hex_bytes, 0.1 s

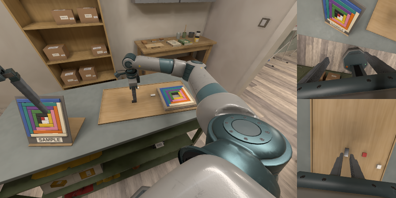R -97 523 564, 1 100 0, -19 0 98, 23. L -375 256 176, 0 100 0, 77 0 64, 128. Base. Head -40 44. Camera 1439, 0 69 72, 100 0 0

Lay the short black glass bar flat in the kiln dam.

8017FF808800800800D13800800800800800800000800800800800800
